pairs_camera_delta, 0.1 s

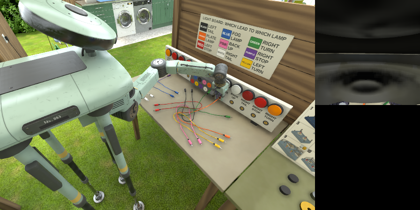R 427 -55 1036, 31 53 79, 59 54 -60, 24. Base. Camera 1559, -1 -73 -68

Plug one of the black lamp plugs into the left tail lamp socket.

position x=-8 y=-8 z=-13 rotation rx=+0.0 ry=-0.4 rz=-0.3
